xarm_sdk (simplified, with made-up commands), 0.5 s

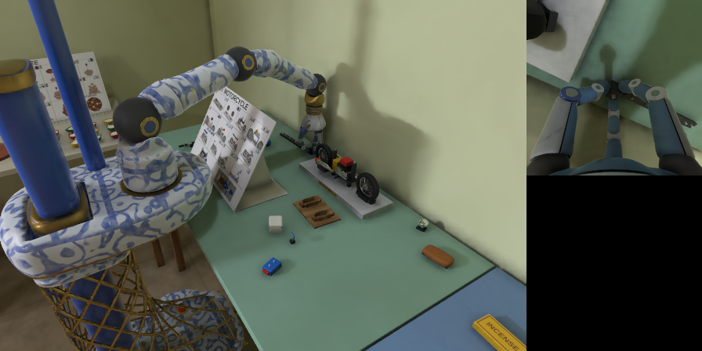R 678 124 23, 0 0 -100, -5 100 0, 16, tips 0 -15 146, 15 8 146, -14 7 146. Base. Camera -48 -833 674, 40 74 -54, 87 -49 -3
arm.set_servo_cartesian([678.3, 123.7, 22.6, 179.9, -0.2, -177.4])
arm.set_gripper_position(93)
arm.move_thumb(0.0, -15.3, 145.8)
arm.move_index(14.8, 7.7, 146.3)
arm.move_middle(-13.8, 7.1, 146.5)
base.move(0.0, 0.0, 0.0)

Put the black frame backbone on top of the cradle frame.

arm.set_servo_cartesian([678.1, 123.4, 63.3, 179.9, -0.2, -177.4])
arm.set_gripper_position(4)
arm.move_thumb(0.0, -1.8, 138.6)
arm.move_index(-5.0, -3.1, 134.5)
arm.move_middle(6.6, -3.8, 133.7)
base.move(0.1, 0.0, 0.0)
